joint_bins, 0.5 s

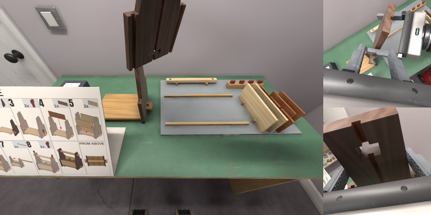R joints 102 43 -67 124 -122 51 55, 451 1 466, 70 70 -18, 71 -71 -1, 103. L joints 147 29 -84 95 -68 87 28, 375 35 548, 63 -28 -73, -64 -72 -27, 44. Torso joints 469. Base. Head 0 49. Camera 118 0 459, 66 0 -75, 0 -100 0

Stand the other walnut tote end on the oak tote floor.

128 129 128 128 128 128 128 218 130 118 127 117 132 123 117 103 128 128 128 128 128 128
